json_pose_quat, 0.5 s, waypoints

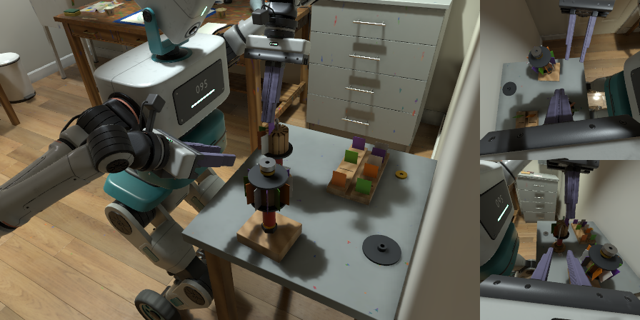R 306 -158 184, 21 81 -54, 97 -25 0, 36. L 355 -38 227, 5 -42 -91, -100 -10 -1, 0. Base. Camera 686 -653 652, -44 65 -61, 86 51 -7
{"right": {"position": [0.306, -0.158, 0.184], "rotation": [0.292, -0.693, -0.540, -0.378], "gripper": 0.036}, "left": {"position": [0.355, -0.038, 0.227], "rotation": [0.144, 0.722, -0.657, 0.164], "gripper": 0.000}, "base": [0.000, 0.000, 0.000]}

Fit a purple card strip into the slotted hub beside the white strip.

{"left": {"position": [0.355, -0.039, 0.209], "rotation": [0.146, 0.722, -0.657, 0.162]}}
